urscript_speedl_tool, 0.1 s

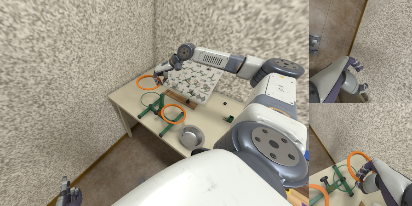R 31 390 519, -6 100 2, -96 -6 29, 7, tips 15 34 124, 24 56 125, 6 56 125, -10 43 56, -22 42 51. L -375 558 55, -48 0 88, 37 -91 21, 46, tips 15 -17 125, 24 -77 126, 7 -77 125, -9 -40 66, -22 -39 60. Base. Head -34 48. Camera 1502, 0 74 68, 100 0 0

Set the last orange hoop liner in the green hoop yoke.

speedl(in_tool([-0.032, -0.039, 0.152, 0.00, 0.01, -0.48]), a=5) # right
rq_move(255) # right
set_thumb([0.000, 0.000, 0.000]) # right
set_index([0.000, 0.000, 0.000]) # right
set_middle([0.000, 0.000, 0.000]) # right
set_ring([0.000, 0.000, 0.000]) # right
set_little([0.000, 0.000, 0.000]) # right
speedl(in_tool([0.000, 0.000, 0.000, 0.00, 0.00, 0.00]), a=5) # left
rq_move(134) # left
set_thumb([0.000, 0.000, 0.000]) # left
set_index([0.000, 0.000, 0.000]) # left
set_middle([0.000, 0.000, 0.000]) # left
set_ring([0.000, 0.000, 0.000]) # left
set_little([0.000, 0.000, 0.000]) # left
set_base([0.000, 0.000, 0.00])
set_head([0.00, 0.00])
